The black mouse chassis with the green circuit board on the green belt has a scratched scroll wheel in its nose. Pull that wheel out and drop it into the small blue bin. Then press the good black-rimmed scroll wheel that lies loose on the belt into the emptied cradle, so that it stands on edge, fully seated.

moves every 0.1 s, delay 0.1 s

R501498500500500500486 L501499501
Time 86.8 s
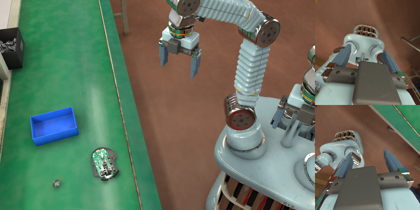C547 R515660434500600500415500553094e579641461 L586660371500600500415500553094e653642388

R497500496499498501500
R490504490496494502471
R478509480493489504500 L501498500
R467513470489483505460
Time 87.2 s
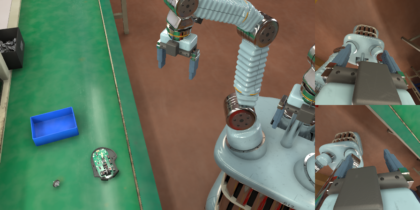C547 R513661432499600497413500549094e578641462 L586660372500600500415500553094e653642388

R459517461486479506460
R454519456483476506460
R453520454482475505472
R453520453481474503472
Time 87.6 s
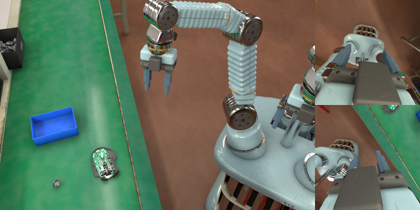C547 R496668417496597478403501522043e566642464 L586660371500600500415500553094e653642388

R453519452481474502500
R453519452481475500494
R456519453481475499500
R459520455481475498500
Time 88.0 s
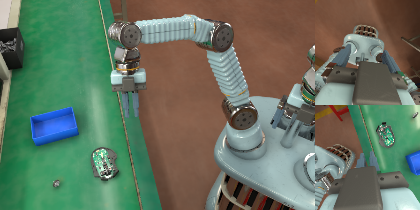C547 R478676399507589456401501488016e544648461 L586660371500600500415500553094e653642388

R464522457482475496500e431546477
R468525458483477495500e432555470
R477528466487483496500
R488530474493491498500
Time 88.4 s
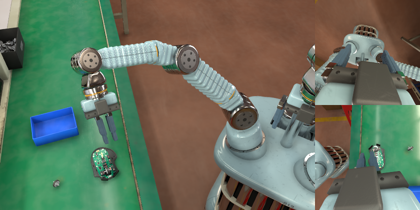C547 R464686382528577442410501457016e518664452 L586660371500600500415500553094e653642388

R496525483
R498520489
R497512494
R499505497
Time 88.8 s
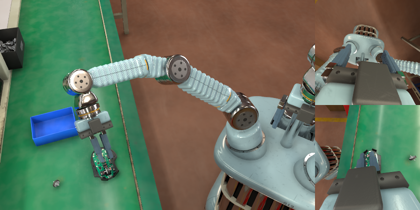C547 R462696376532574441412500453016e511672448 L586660371500600500415500553094e653642388

hold
hold
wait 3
R502497501
R502496501
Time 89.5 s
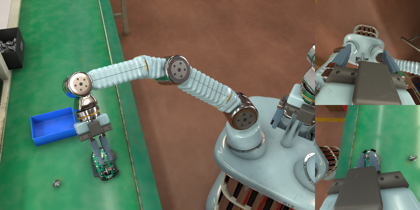C547 R461697375532574441412500453016e511672448 L586660371500600500415500553094e653642388

hold
hold
hold
R501506498
R501513496
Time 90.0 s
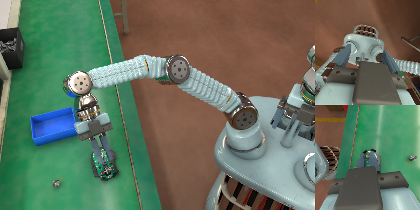C547 R462696375531574441412500453016e511672448 L586660371500600500415500553094e653642388

R502516495
R503512497
R502508498
R501504499
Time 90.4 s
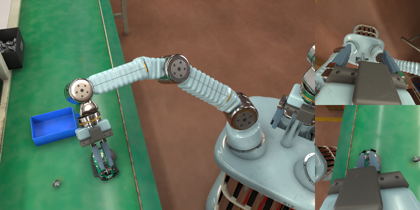C547 R462702374532574441412500453016e511672449 L586660371500600500415500553094e653642388

hold
R501499500500500500484
hold
hold
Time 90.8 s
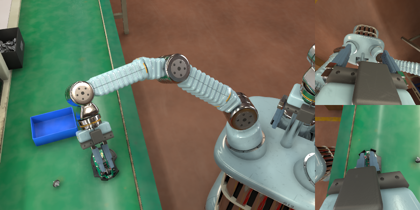C547 R462704373532574441412500453015e511672450 L586660371500600500415500553094e653642388

hold
R502498501500501500500
R503498502500503500500
R503498503500506500500
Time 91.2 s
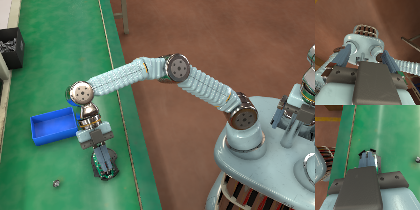C547 R462704373531574441411500454006e511672450 L586660371500600500415500553094e653642388

R504499503500509500500
R505499504500511500500
R505499505500512500500
R505499505500512500500
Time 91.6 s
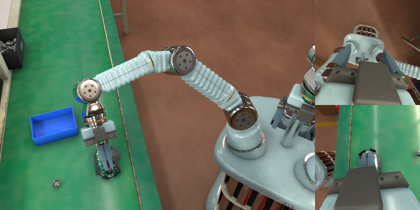C547 R463704375524574437406500465006e515667454 L586660371500600500415500553094e653642388

R505499505500512500500
R505499505501512500500
R505499504501511500500
R504499503501508500500
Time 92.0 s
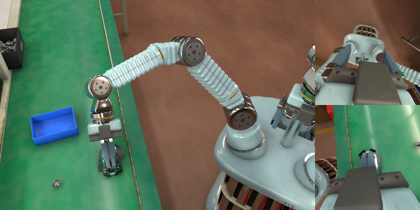C547 R465704376514574434402500480006e523661458 L586660371500600500415500553094e653642388

R503499503500505500500
R502499502500502501513
hold
hold
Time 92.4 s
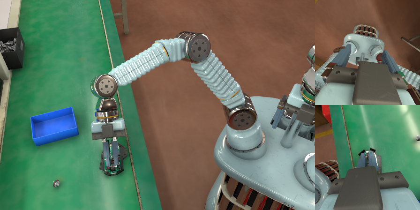C547 R465704377509574433401500486018e527658460 L586660371500600500415500553094e653642388

hold
R501497499500500499515
R500492499500500498500
R499487499500500495500
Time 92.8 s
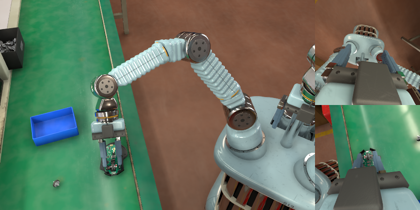C547 R465704377510574434401501486034e527658460 L586660371500600500415500553094e653642388

R498487498500500491500
R496490497500500488500
R494494495499500486500
R493494495499501486500
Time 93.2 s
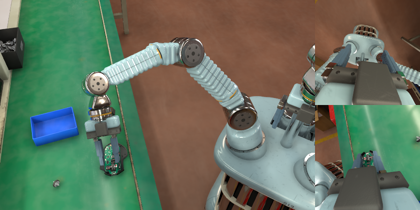C547 R464700376519573434402513486034e522661457 L586660371500600500415500553094e653642388

R493495495499501486500
R495495496500500488500
R497497497500500492500
hold
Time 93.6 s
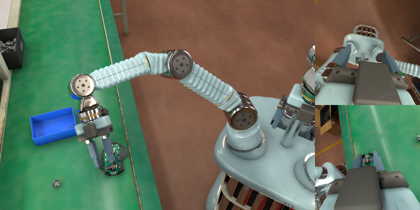C547 R461699374531568433405530487034e513669452 L586660371500600500415500553094e653642388

hold
hold
hold
R504503500499498501500
R506508500499496501500
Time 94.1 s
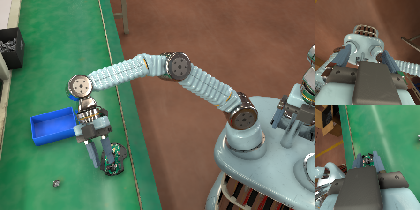C547 R461699374531567433406531487034e512671451 L586660371500600500415500553094e653642388

R507510501
R505509501
R504505501
R503503500
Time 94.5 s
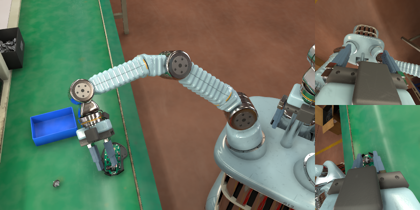C547 R463703374533567434406530484034e512670453 L586660371500600500415500553094e653642388

hold
R501499500500500500493
R501499500
R501501500
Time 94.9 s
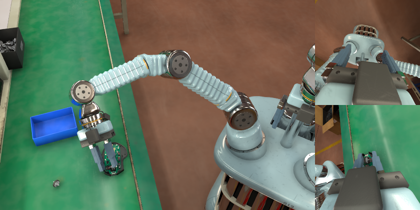C547 R463704374533567434406530484028e513670453 L586660371500600500415500553094e653642388

R501504500
R501507501
R501511501
R501515501
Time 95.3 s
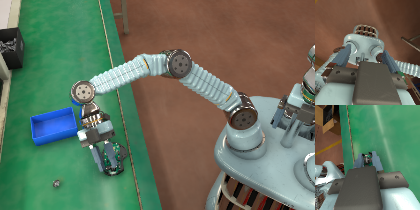C547 R463704374533566433406530483029e512670453 L586660372500600500415500553094e653642388

R501515500
R501515500502500500471
hold
hold
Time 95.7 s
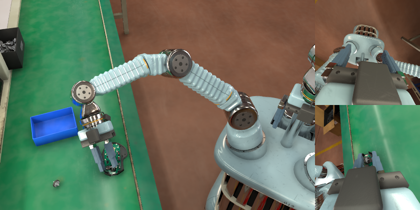C547 R463704374533565432406531483029e512670454 L587660372500600500415500553094e653642388

hold
hold
hold
hold
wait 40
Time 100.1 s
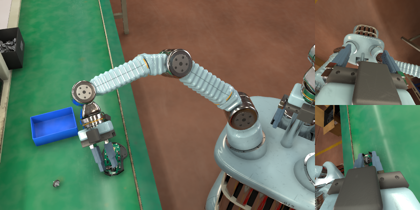C547 R463704374533565432406530483028e512670454 L587660372500600500415500553094e653642388

hold
hold
hold
hold
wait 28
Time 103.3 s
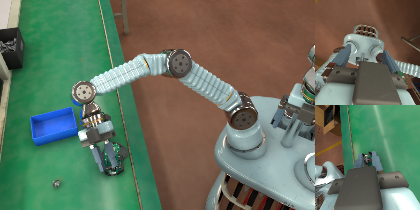C547 R463704374533565432406530483027e512670454 L587660372500600500415500553094e653642388

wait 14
R500510500503499500510
R500506500
R501501500
R501495500
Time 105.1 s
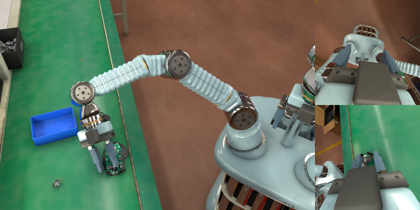C547 R463705374535565433407532483038e512671453 L586660371500600500415500553094e653642388

R501493500
R501493500
R500493500
R498491500
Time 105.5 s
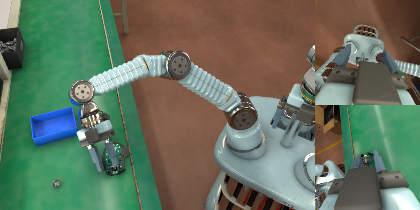C547 R463703374534567434407531483037e512671453 L586660371500600500415500553094e653642388

R496487500
R496485499
R498488500500501501496
hold
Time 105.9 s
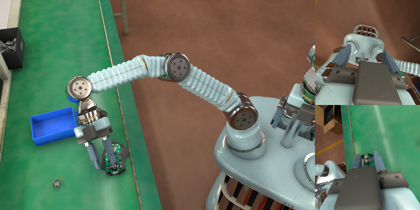C547 R461699374534567434406531483037e511672451 L586660371500600500415500553094e653642388

R501498501500500500500
hold
hold
hold
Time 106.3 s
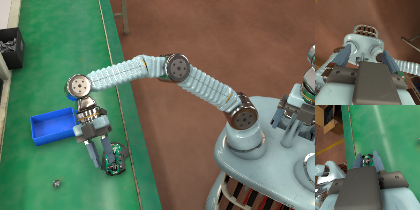C547 R461698374534567434406531483033e511672450 L586660371500600500415500553094e653642388

hold
R504499506501500505484
R508500513502500510467
R510499518503500513500
R510500518503500513500
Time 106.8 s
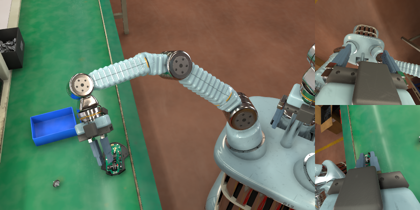C547 R462699376530569434405526484012e514668453 L586660371500600500415500553094e653642388

R509502517503499512500
R509505516503499512500
R506510511503499512500
R503514506503499512500
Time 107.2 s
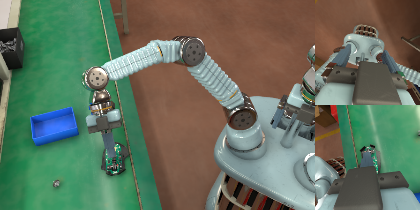C547 R465700382518576437402510484000e524660459 L586660371500600500415500553094e653642388

R500513503502499508500
R500508501
R501504500
R502503500
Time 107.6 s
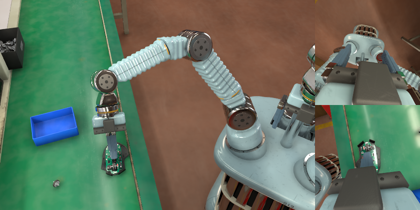C547 R466705384510579439401500483000e529656460 L586660371500600500415500553094e653642388

R502505500
R501507500
R501508500
R501508500
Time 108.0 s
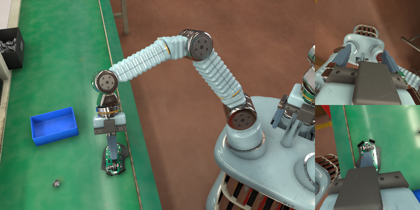C547 R466705384510579439402499483000e529656460 L586660372500600500415500553094e653642388

hold
hold
R502504500
R502500500
R502495500
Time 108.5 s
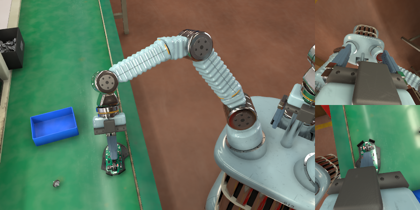C547 R466706384510579439401499483000e529656460 L586660371500600500415500553094e653642388

R502489499501500499515
R502481497503499495500
R501477495505499489525
R497483488506499486500
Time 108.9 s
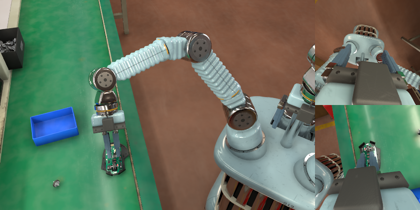C547 R466701383514580441402504482022e528657459 L586660371500600500415500553094e653642388

R494492481507499485500
R492498476507499485500
R493499476507500486500
R496500484504500491500
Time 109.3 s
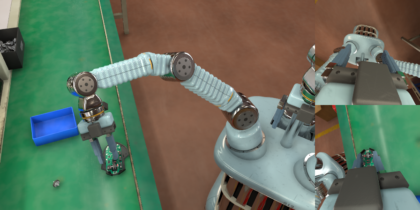C547 R463698376530580449405525482033e514668448 L586660371500600500415500553094e653642388

R500500493502500496500
hold
hold
hold
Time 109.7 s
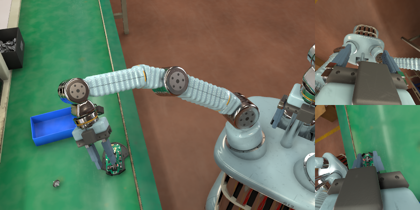C547 R462699373535580451406530483033e509676439 L586660372500600500415500553094e653642388

R501498500
R501499500
R503505501
R505511501500499500500
R506512502
R505509501
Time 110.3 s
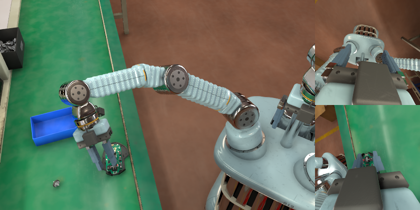C547 R463701373535580451406531483033e509675441 L586660371500600500415500553094e653642388

R503505501
R502502500
R501500501
hold
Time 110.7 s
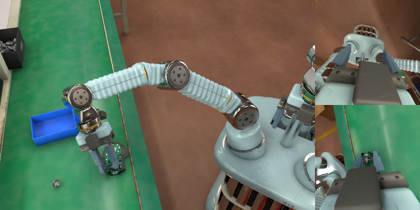C547 R464704374535580451406531483033e510674443 L586660371500600500415500553094e653642388

hold
hold
R501499500500500500496
hold
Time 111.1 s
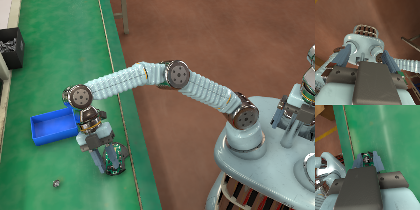C547 R464705374535580451406531483033e510673443 L586660371500600500415500553094e653642388

hold
R501501500
R501503500
R501506500500500500500
R501510500
